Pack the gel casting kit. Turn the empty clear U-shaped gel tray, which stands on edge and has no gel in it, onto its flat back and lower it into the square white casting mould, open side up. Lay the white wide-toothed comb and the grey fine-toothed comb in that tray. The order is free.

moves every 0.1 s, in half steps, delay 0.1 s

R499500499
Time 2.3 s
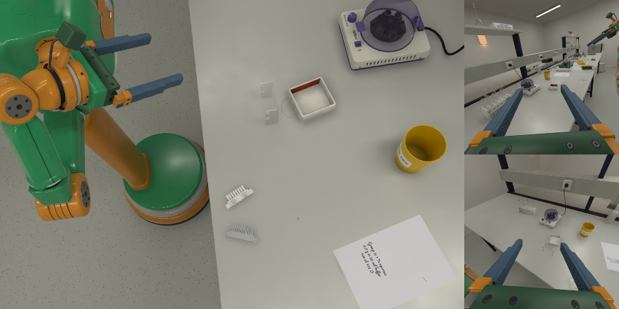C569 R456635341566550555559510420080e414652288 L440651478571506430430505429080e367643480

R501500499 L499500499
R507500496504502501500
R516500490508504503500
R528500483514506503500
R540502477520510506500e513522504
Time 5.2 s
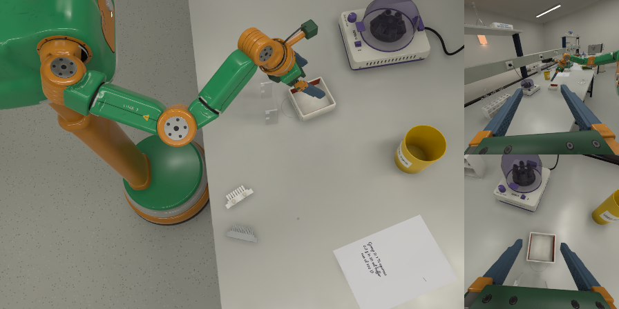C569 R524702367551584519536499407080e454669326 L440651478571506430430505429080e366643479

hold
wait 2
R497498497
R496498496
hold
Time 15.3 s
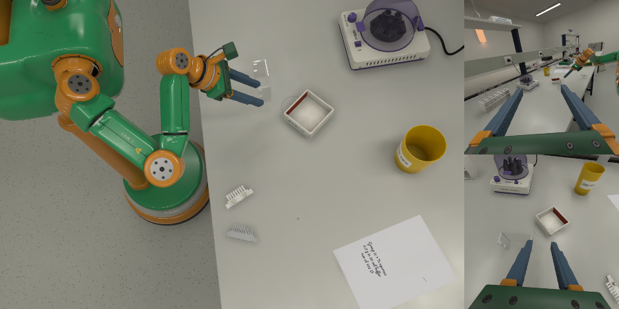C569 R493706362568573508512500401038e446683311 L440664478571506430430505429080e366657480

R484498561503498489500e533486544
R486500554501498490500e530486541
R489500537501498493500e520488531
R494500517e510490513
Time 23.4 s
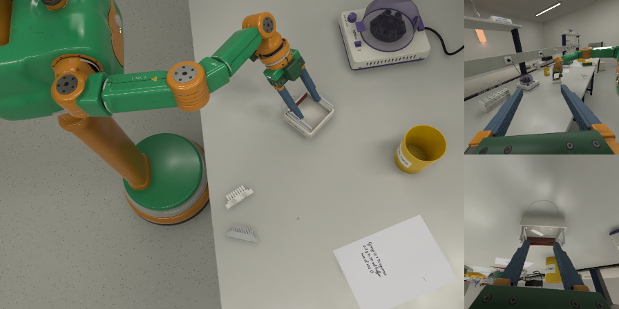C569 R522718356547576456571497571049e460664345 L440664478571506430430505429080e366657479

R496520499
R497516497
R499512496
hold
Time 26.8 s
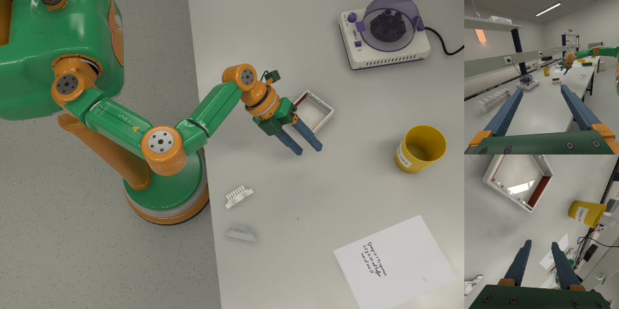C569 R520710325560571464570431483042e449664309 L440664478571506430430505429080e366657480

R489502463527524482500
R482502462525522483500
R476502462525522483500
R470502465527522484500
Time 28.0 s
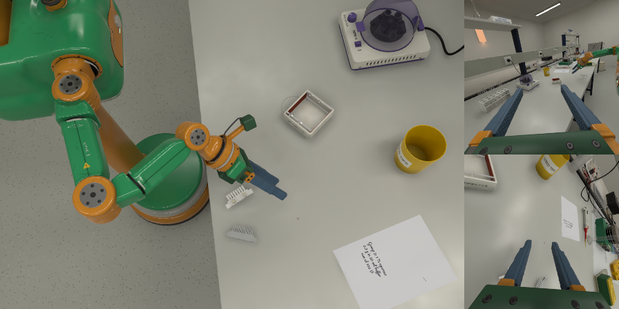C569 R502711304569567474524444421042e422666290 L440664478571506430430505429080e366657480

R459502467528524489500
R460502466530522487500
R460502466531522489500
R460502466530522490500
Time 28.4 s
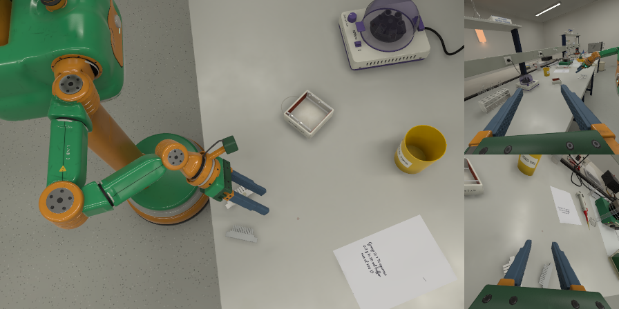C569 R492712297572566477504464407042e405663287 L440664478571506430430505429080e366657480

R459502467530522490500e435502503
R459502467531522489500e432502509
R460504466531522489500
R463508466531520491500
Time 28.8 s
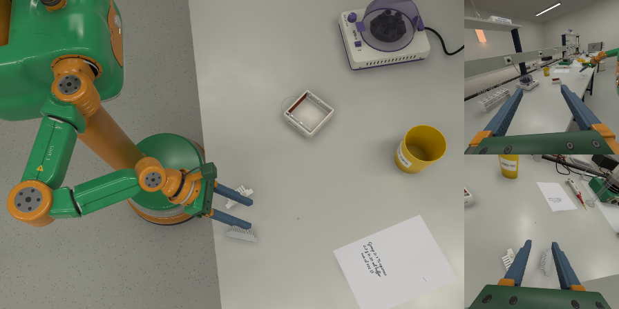C569 R484712290574564481487486402042e391663289 L440664478571506430430505429080e366657480

R466516469528518492500
R482528479518514496500
R496536487510506499500
R504528496
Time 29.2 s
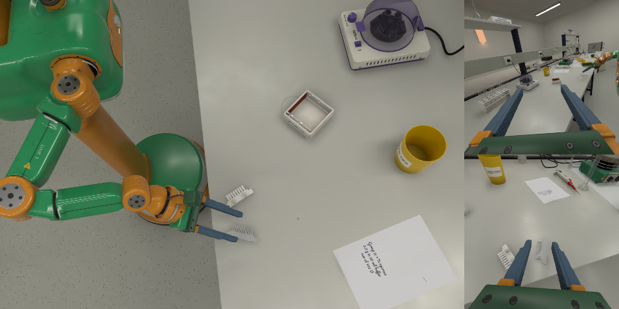C569 R480717285575564484478501403042e387664291 L440664478571506430430505429080e366657480

R501512499
hold
R497500500499502501500
hold
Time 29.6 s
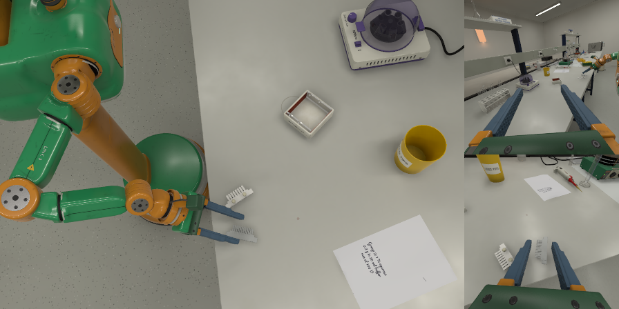C569 R480719285575564483477501403042e387665290 L440664478571506430430505429080e366657480

R500500500500500500500
hold
hold
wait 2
R501500501
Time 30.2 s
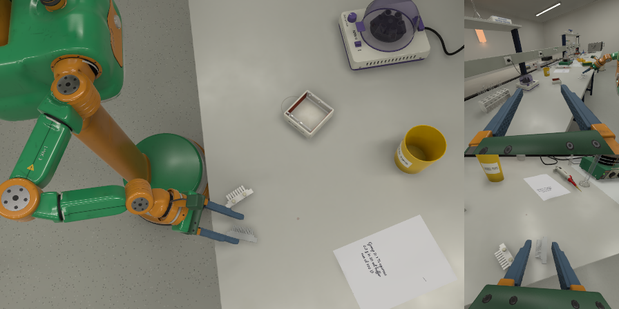C569 R480718285575564483477501403042e387665290 L440664478571506430430505429080e366657480

hold
hold
hold
R500504497499500499500
R503510494
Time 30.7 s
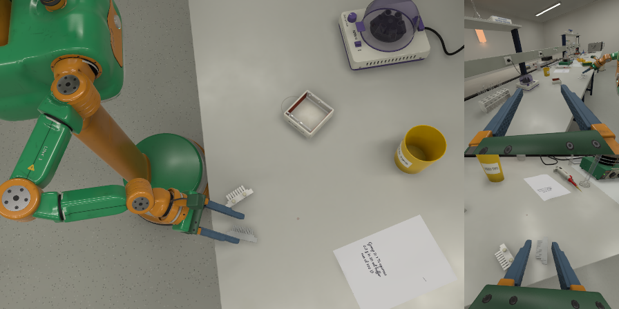C569 R480719285575564483477501403042e387665290 L440664478571506430430505429080e366657480

R508516494
R511522494
R511528497
R508528497
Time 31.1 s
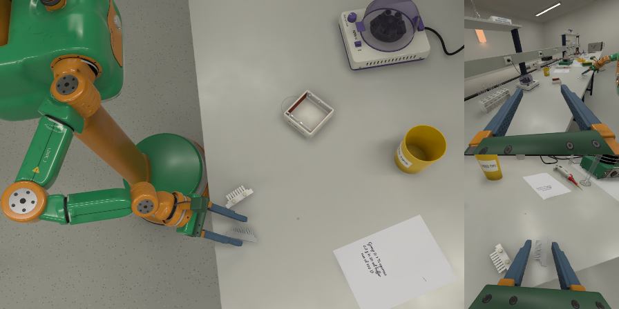C569 R482723284575564483477501403042e390667290 L440664478571506430430505429080e366657480

R504522499
R500512500
R497506500
hold
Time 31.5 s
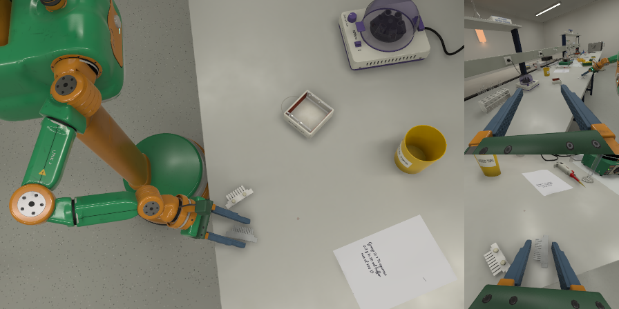C569 R483726284575564483477501403042e391669289 L440664478571506430430505429080e366657480

hold
R500500500500500500482
hold
hold
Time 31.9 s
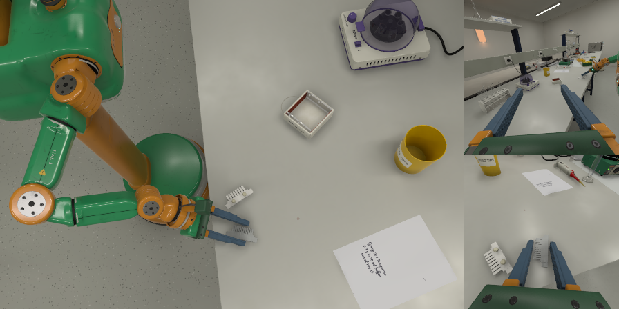C569 R483726284575563483477500403028e391669289 L440664478571506430430505429080e366657480

hold
R499498499
R500484500500500500495
R500470500
R500464500
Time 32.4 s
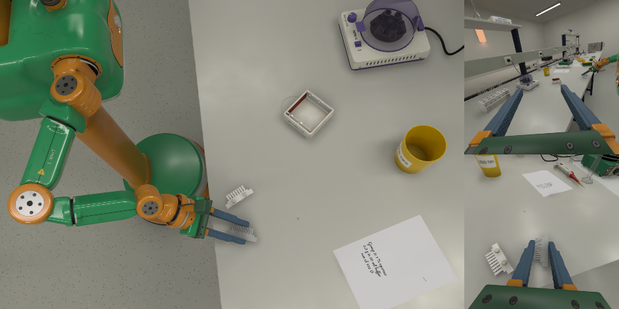C569 R483724284575564483477500403028e391668289 L440664478571506430430505429080e366657480

R500466500
R500478500
hold
hold
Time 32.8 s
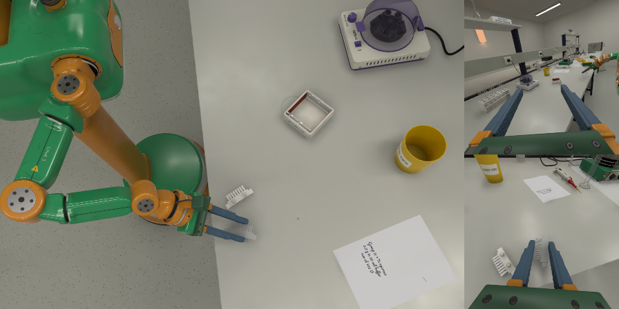C569 R483718284575564483478500403028e389665290 L440664478571506430430505429080e366657480

hold
R504476501500502500500
R511456511500504500500
R534462540501508501500
R558476564503514500500
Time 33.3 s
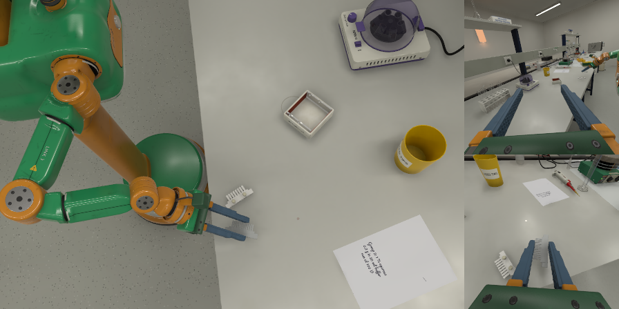C569 R484714285575564482476500403028e390664289 L440664478571506430430505429080e366657480

R574486576503518497500
R576492582504520496500
R574496585504520496500
R571498585504518496500
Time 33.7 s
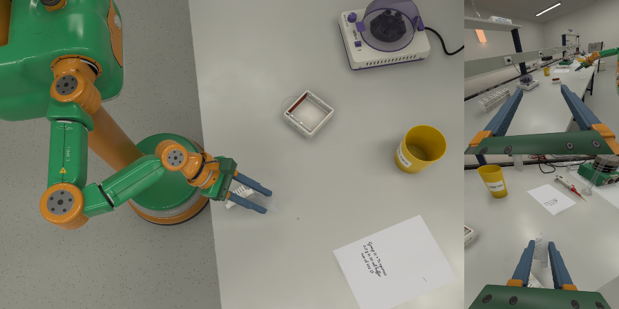C569 R499710302572564473463503407028e419665289 L440664478571506430430505429080e366657480

R567498589504518496500
R559496593504520496500
R552496598504522496500e610496588
R545496599507522496500e592496600
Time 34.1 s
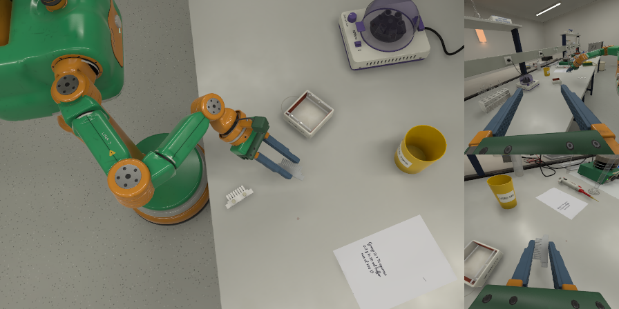C569 R513709321569563464449507414028e445665304 L440664478571506430430505429080e366657480

R538496603507520496500
R531498605506520494500
R530502603506522494500
R526508596506520497500
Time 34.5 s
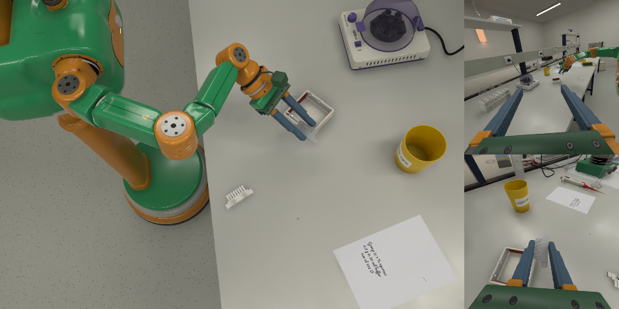C569 R521708343565562456436512424028e458666329 L440664478571506430430505429080e366657479

R516522566504512499500
R507532533503504497500
R503526506
hold
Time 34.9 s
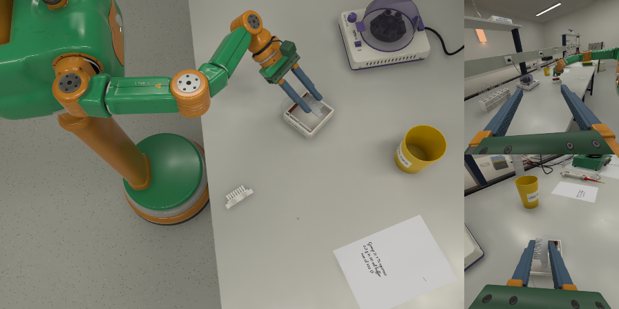C569 R525713356562562451430514430028e460669342 L440665478571506430430505429080e366657479

hold
hold
R496514501501500501500
R496528501504500501500
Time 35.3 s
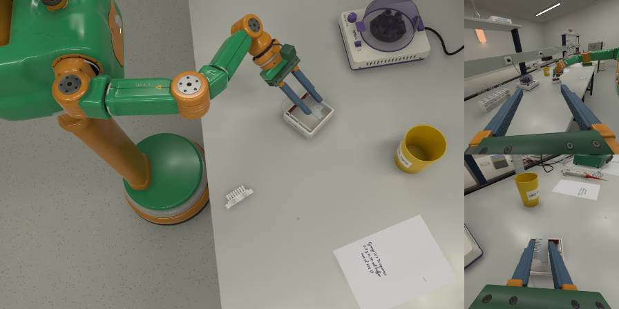C569 R525714355562562452431514429028e460669342 L440664478571506430430505429080e366657479

R497534500
R497532497
R497528497
R496524499
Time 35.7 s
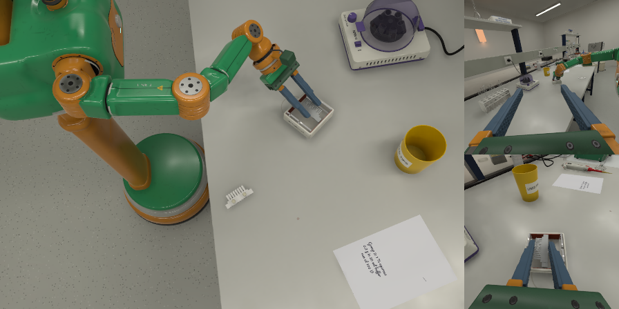C569 R524721356561564453430515430028e459673342 L440664478571506430430505429080e366657479

R497518500
R499512499500500500510
hold
R497500497500500500503
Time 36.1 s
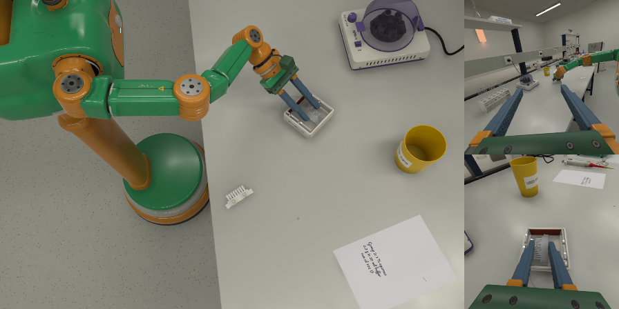C569 R524724356561563453430515430036e459675343 L440664478571506430430505429080e366657479

hold
hold
hold
hold
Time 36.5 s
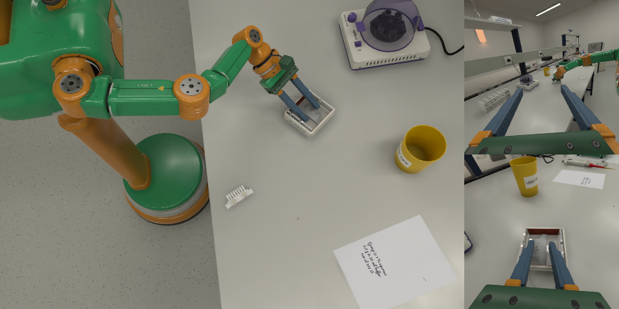C569 R524724356561563453430515430031e459675343 L440664478571506430430505429080e366657479

R496478499
R494454497
R489438489500492500500
R484438476499484501504
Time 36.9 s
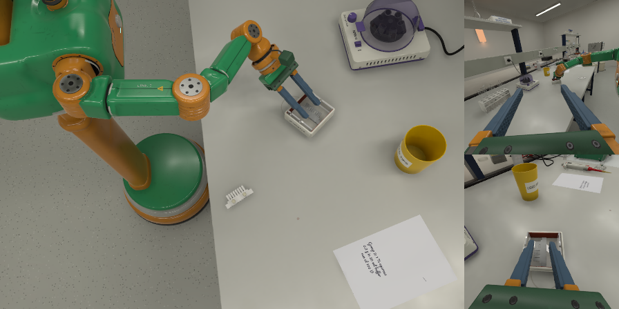C569 R523716355562564454432515428031e460671340 L440664478571506430430505429080e366657479

R479462459499474501500
R476488448497466503500
R473502442497462503500
R473504442497462503500
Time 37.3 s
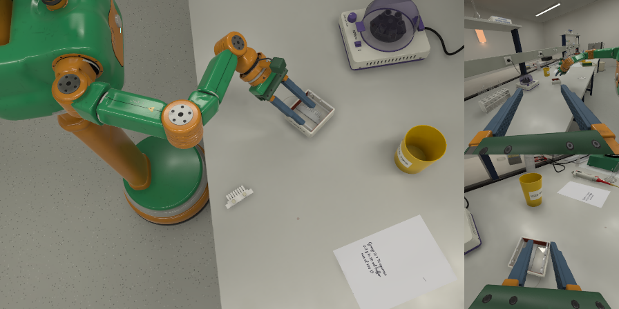C569 R519711346570564469450513414035e455667319 L440664478571506430430505429080e366657479

R472504443496462504500
R470504445496462504504
R467502445496462501500
R462502445496462501500
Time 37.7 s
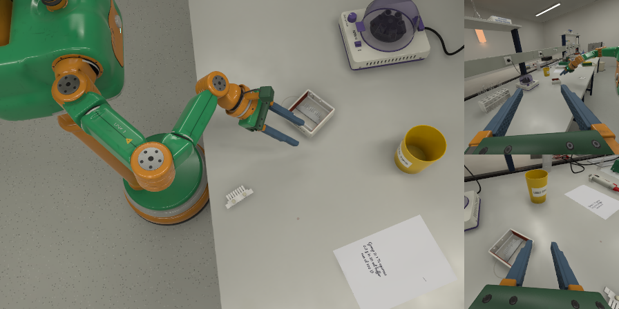C569 R514712336575564485472510405039e445666305 L440664478571506430430505429080e366657480

R456502445497462503500
R450502448497462503500
R443502449497462500500
R438502449497462500503
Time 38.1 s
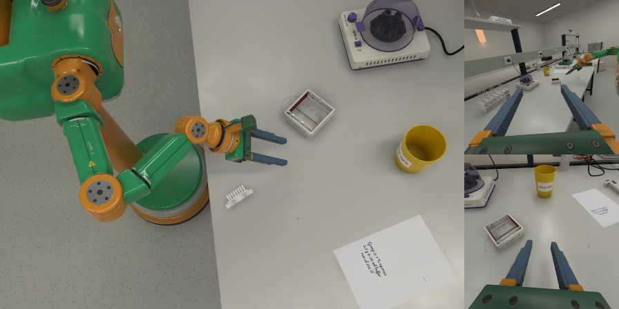C569 R503712324576565507503507400039e418666289 L440664478571506430430505429080e366657480

R434502451497462500500
R432502452496462501500e404496497
R432504449496462501500e417500504
R434504448497462500500
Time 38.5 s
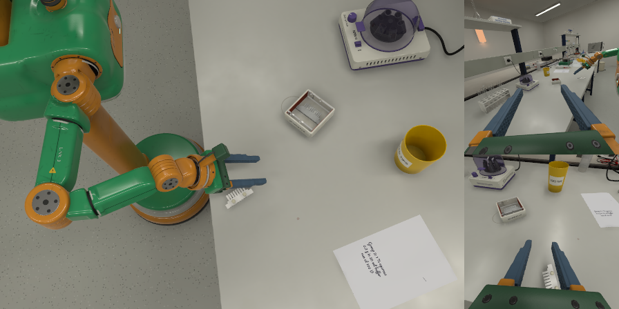C569 R489712314572565525530504405042e398665288 L440664478571506430430505429080e366657480

R435508449496462499500
R441514458496464499500
R462528476499474501500
R484538493500486503500
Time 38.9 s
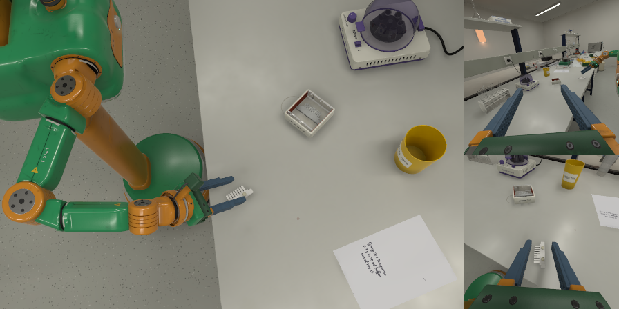C569 R478715305565564540551501414042e389669290 L440664478571506430430505429080e366657480

R499528501
hold
R499502501
R497502500500500500500
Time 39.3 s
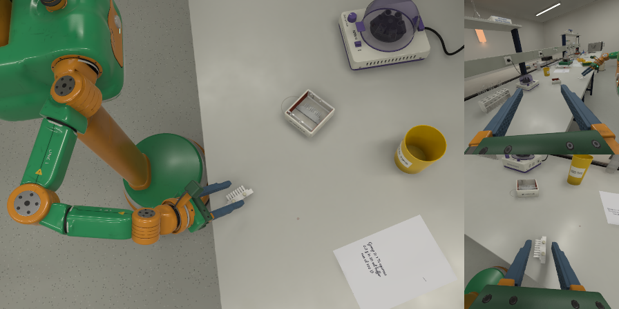C569 R478719306564565541553502415042e391670290 L440664478571506430430505429080e366657480

hold
hold
R506512506499500499500
R513522510499500496500
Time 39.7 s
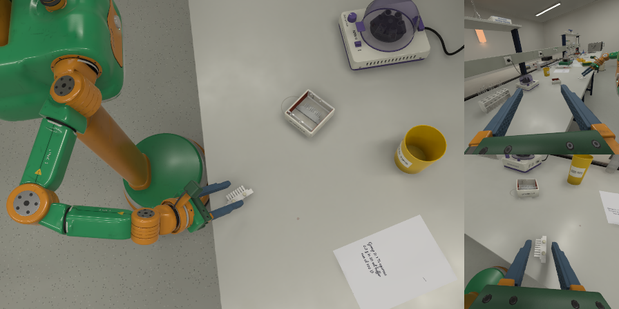C569 R478720306564565541553501415042e391670289 L440664478571506430430505429080e366657480

R513530510
R507530504
R503524503
R500514500
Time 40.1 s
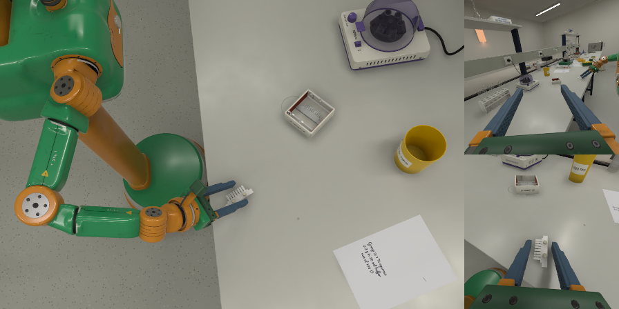C569 R480725308565564541553500415042e393671289 L440664478571506430430505429080e366657480

hold
hold
R500502500500500500483
hold
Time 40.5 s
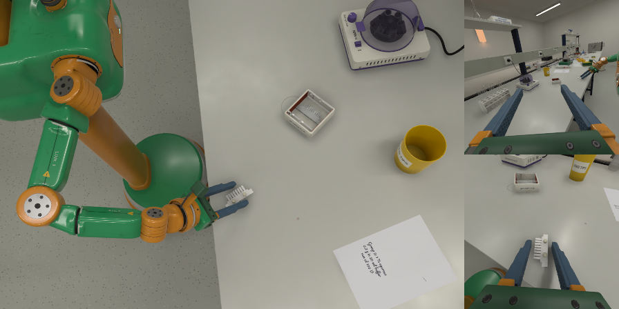C569 R480726308565564541553500415029e393671289 L440664478571506430430505429080e366657480

hold
R499500499500500500495
R499498499
R500484500
R500468500
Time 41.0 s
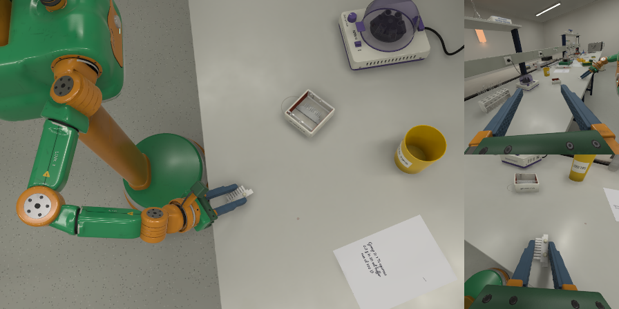C569 R480725307565564541553500415028e393671289 L440664478571506430430505429080e366657480

R500462500
R499466501
R500480500
R500492500
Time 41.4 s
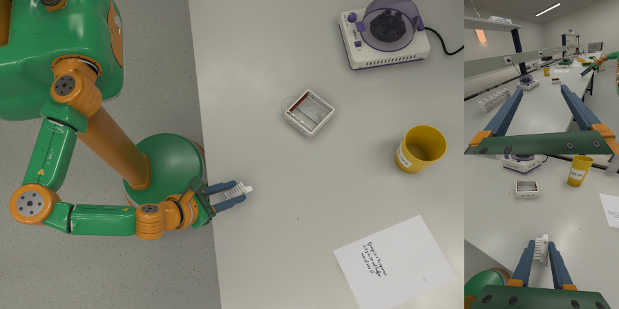C569 R480719307565564541553500415028e392669289 L440664478571506430430505429080e366657480

hold
hold
R503478503500502500500e496504501
R511456508500506500500e497494500
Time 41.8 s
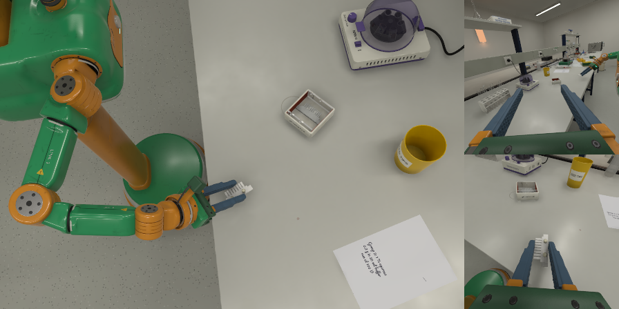C569 R480716308565564541553500415028e391669289 L440664478571506430430505429080e366657480

R534460520497520500500
R554478534497532500500
R564490547499536499500
R565496551500536497500
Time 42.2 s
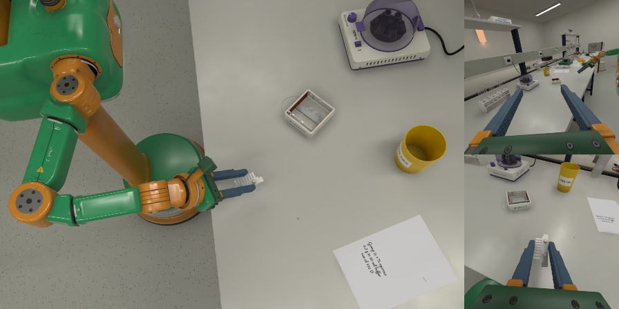C569 R489711313571566526535499406028e398664288 L440664478571506430430505429080e366657480

R566496549499536496500
R568494545497540494500
R566494544497542494500
R564494544499542496500
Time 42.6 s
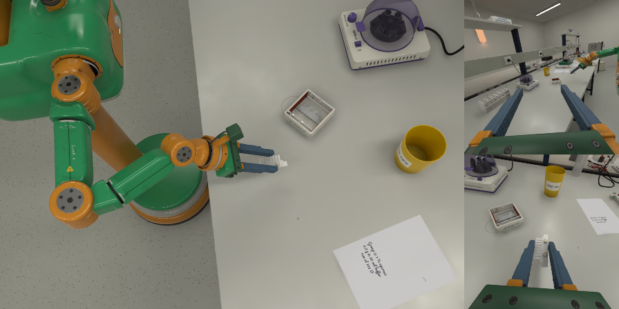C569 R503710323576564504508497400028e418666289 L440664478571506430430505429080e366657480

R557494545497540497500
R548494545496540499500
R538496547496540499500
R530496547496540499500e592500586
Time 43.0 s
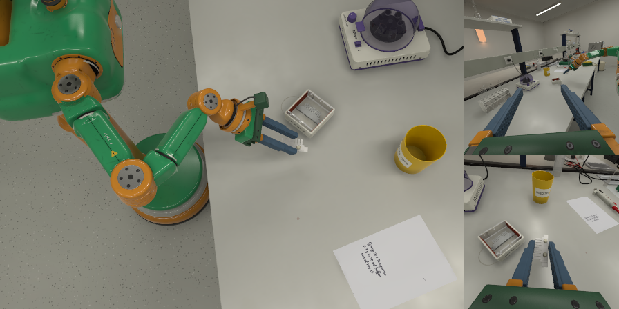C569 R514709333575564481479495402028e442667302 L441664478571506430430505429080e366657480

R524496547496540499500e581496598
R521494547496540499500
R518496549499540499500
R517498551499538499500
